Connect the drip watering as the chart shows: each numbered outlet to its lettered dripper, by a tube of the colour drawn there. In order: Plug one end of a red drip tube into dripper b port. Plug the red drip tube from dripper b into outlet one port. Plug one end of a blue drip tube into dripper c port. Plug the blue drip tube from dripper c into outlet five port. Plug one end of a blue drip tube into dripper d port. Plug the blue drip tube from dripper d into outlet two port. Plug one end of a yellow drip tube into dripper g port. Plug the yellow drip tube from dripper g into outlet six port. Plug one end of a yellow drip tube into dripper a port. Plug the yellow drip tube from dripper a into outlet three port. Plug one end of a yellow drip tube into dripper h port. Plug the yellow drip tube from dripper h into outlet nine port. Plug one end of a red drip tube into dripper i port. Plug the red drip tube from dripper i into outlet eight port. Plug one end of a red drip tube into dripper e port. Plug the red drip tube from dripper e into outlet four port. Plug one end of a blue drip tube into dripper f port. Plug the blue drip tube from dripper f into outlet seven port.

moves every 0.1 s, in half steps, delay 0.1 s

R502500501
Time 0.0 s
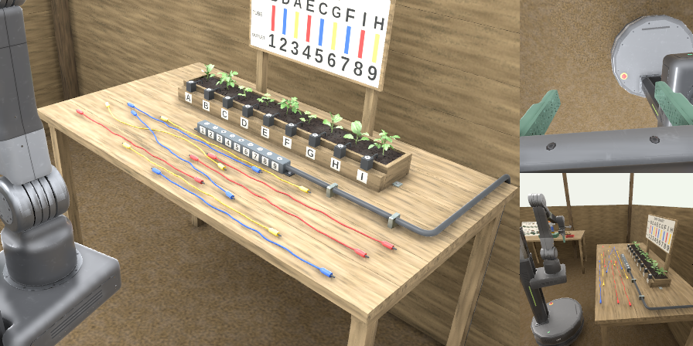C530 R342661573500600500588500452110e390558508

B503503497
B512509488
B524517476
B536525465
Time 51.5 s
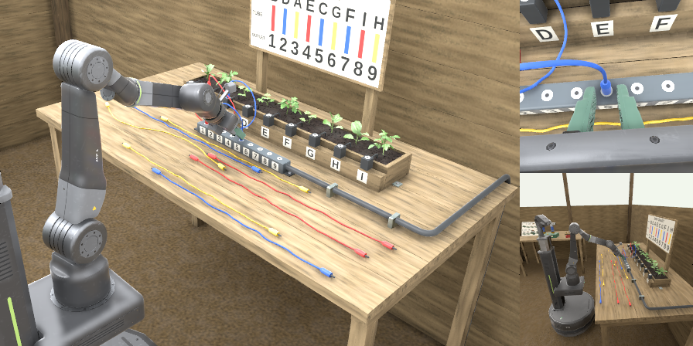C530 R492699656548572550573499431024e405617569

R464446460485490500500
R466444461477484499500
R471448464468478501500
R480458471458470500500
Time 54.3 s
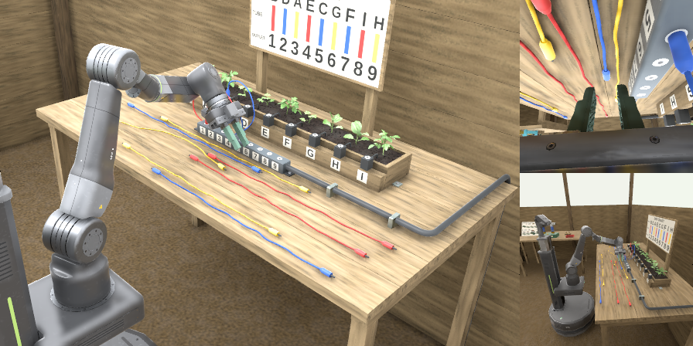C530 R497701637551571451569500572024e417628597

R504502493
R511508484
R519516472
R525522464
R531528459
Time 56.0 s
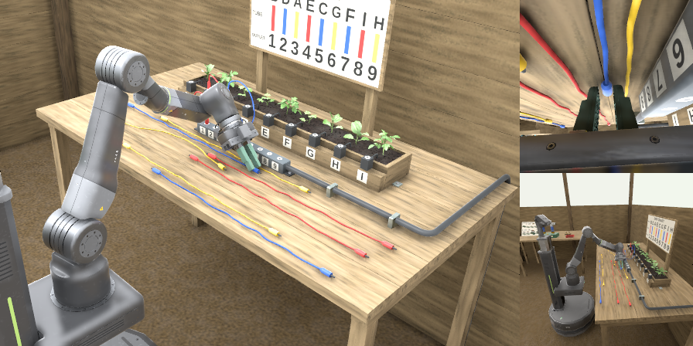C530 R507712626550571451570500571011e423628595

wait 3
R498490499502502499500
R499478504506504500500
R496460513515508500500
R494446525521514500500
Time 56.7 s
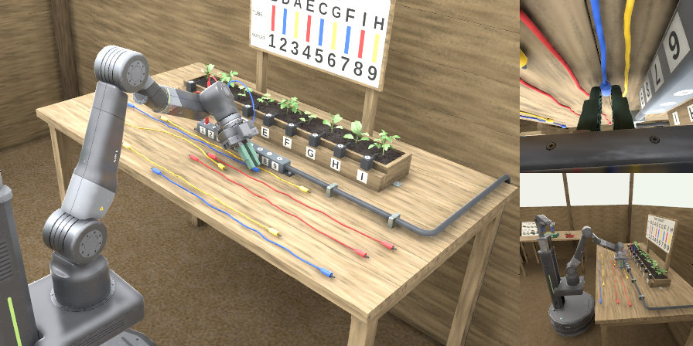C530 R506710627549572452571498570011e422627594

R493430538531524501500
R491420550541530502500
R490412560550536500500
R489410570556540500500
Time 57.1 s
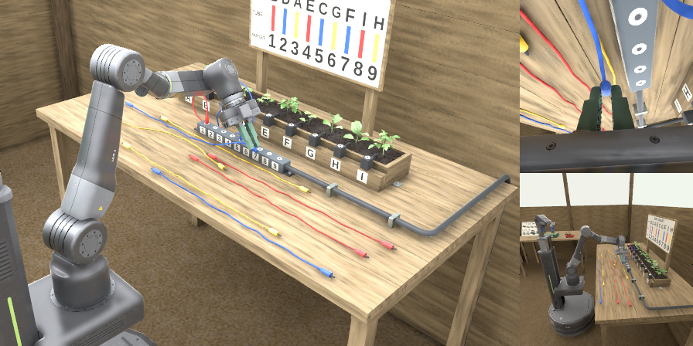C530 R505694636541584464583482553011e420626591

R490414576560542501500
R490420581560542501500
R491434585561544499500
R491448591563544500500
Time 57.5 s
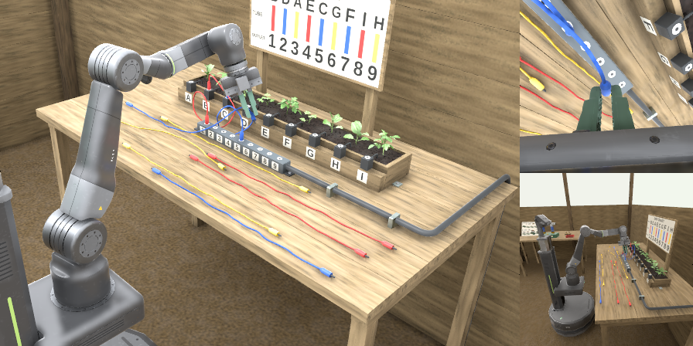C530 R503675655533594495594467508011e420626592

R492460598563542500500
R492472602563542500500
R493482607562542502500
R494488603560542501500
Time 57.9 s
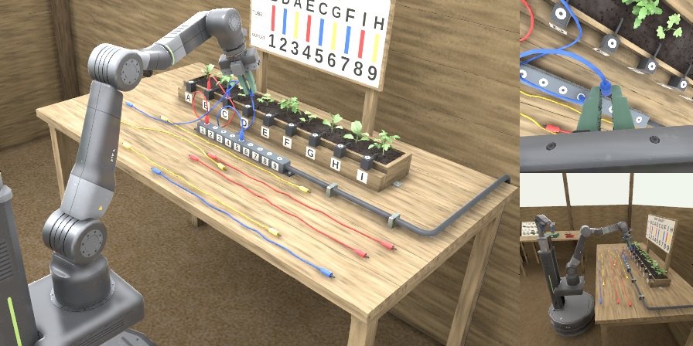C530 R501669674535591522591472469011e419626593

R493500592556538500500
R493516577551534498500
R493534557540528499500
R493550538530520498500
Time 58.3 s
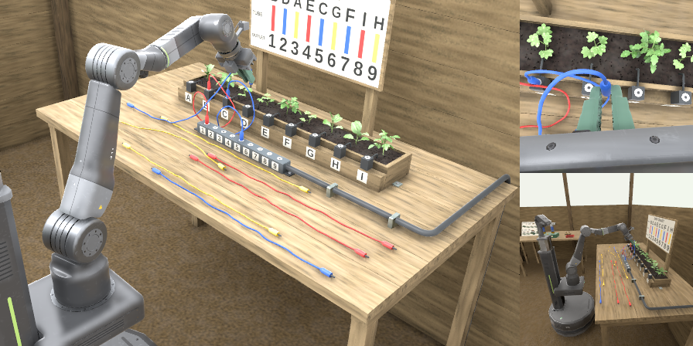C530 R500671693544578545578492438011e417626595

R494558519519512499500
R494556505511508499500
R497546497506504500500
R497530495
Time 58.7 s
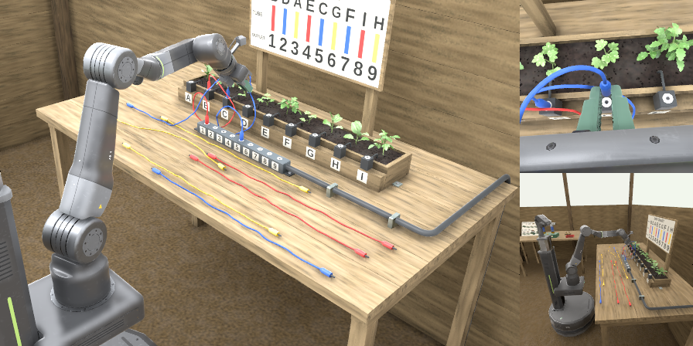C530 R499682697548572550572500431011e416626595

R497514495
R499504498
hold
hold
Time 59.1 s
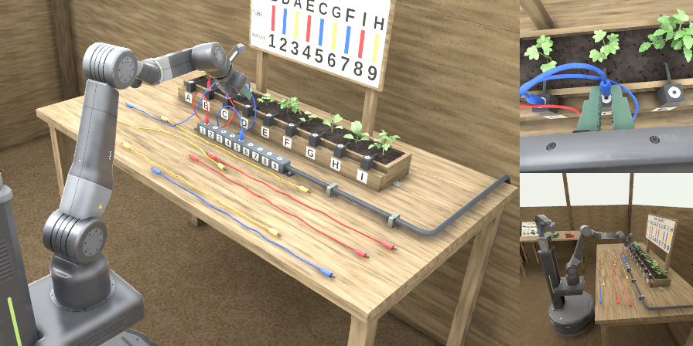C530 R499685696548572550572500431011e416626595

hold
hold
hold
hold
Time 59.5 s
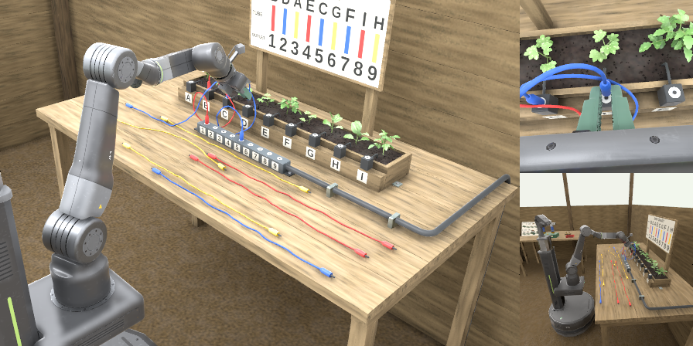C530 R499685696548572550572500431011e416626595

hold
hold
hold
hold
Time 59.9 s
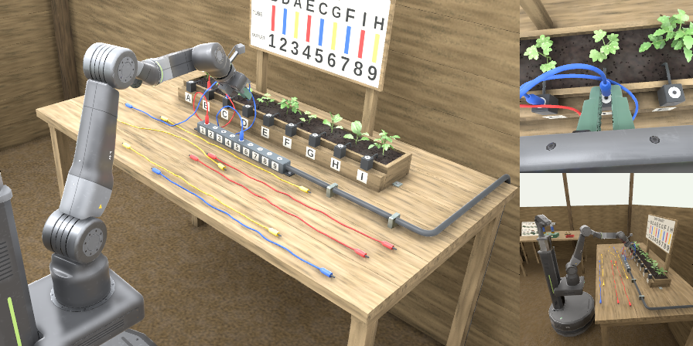C530 R499685696548572550572500431011e416626595

hold
hold
hold
hold
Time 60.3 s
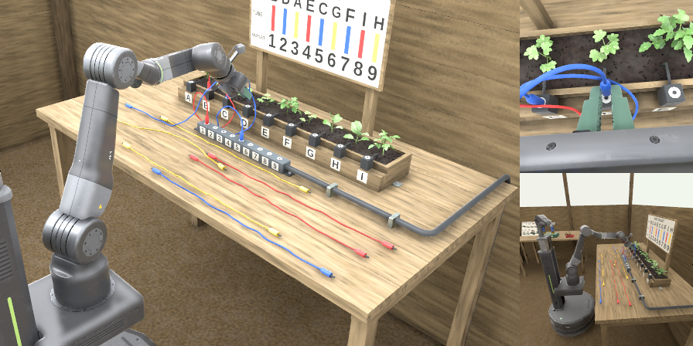C530 R499685696548572550572500431011e416626595

hold
hold
hold
hold
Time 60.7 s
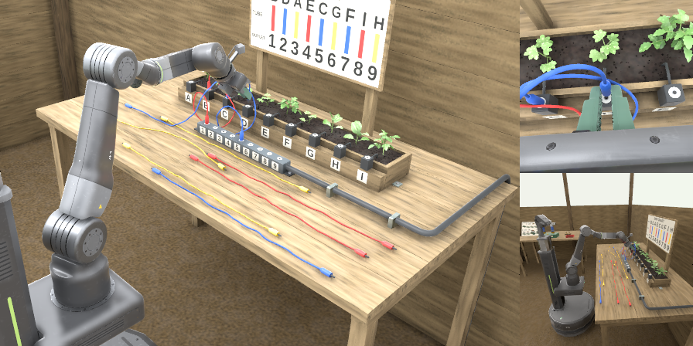C530 R499685696548572550572500431011e416626595

hold
hold
hold
hold
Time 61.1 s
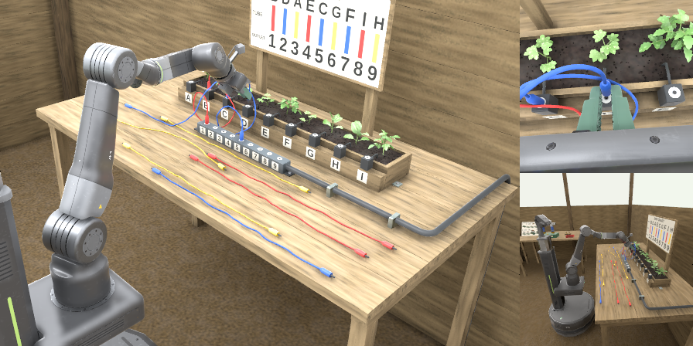C530 R499685696548572550572500431011e416626595

hold
hold
hold
hold
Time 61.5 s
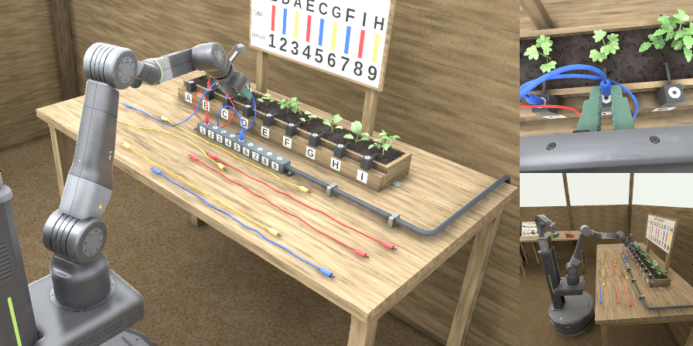C530 R499685696548572550572500431011e416626595

hold
hold
hold
hold
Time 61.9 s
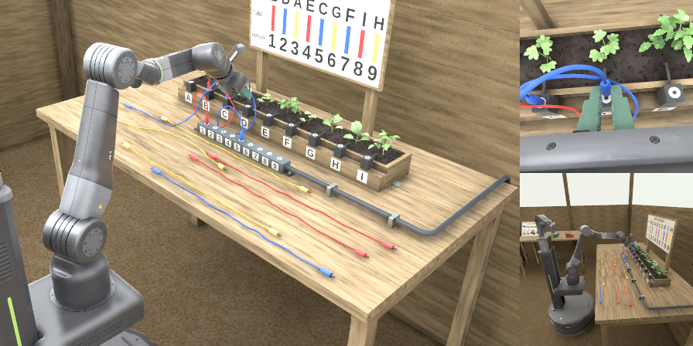C530 R499685696548572550572500431011e416626595

hold
hold
hold
hold
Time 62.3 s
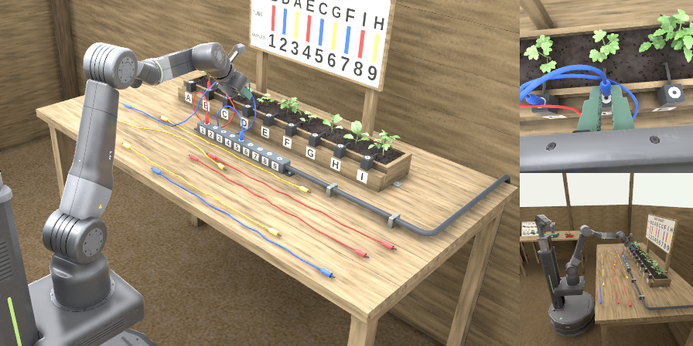C530 R499685696548572550572500431011e416626595

hold
hold
hold
R496506499
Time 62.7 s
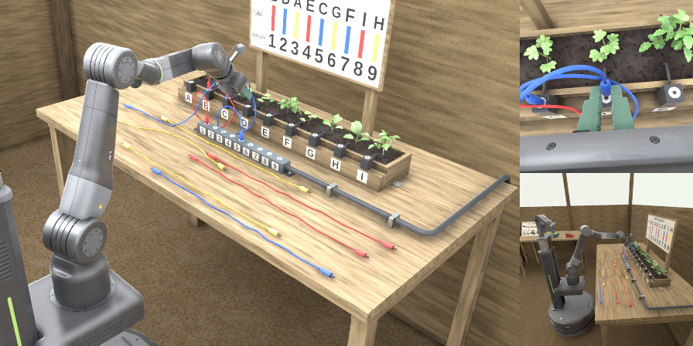C530 R499685696548572550572500431011e416626595

R496514499
R496518499
R498514499
R499514498
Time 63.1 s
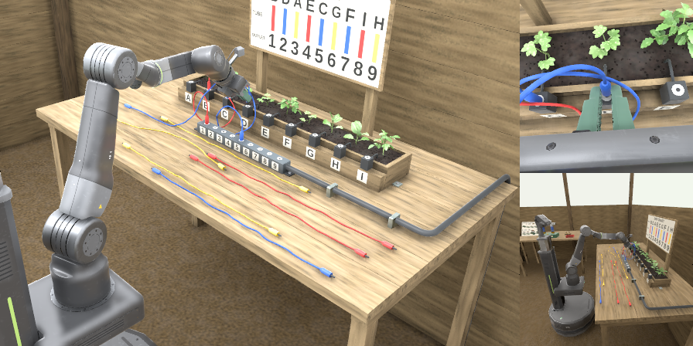C530 R498688697548572550572500431011e416627595

R501514498
R501518498
R501522498
R501524498
